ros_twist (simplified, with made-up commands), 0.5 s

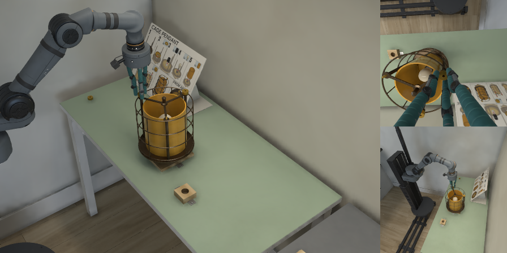R 651 -105 275, 2 -1 -100, -64 77 -2, 24. Base. Camera -99 -1427 1333, 46 62 -63, 80 -60 -1

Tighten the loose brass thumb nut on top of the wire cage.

twist: {linear: {x: 0.000, y: 0.000, z: -0.001}, angular: {x: 0.04, y: -0.01, z: -2.24}}
gripper: {position: 0.014}
cmd_vel: {linear: {x: 0.000, y: 0.000}, angular: {z: 0.000}}
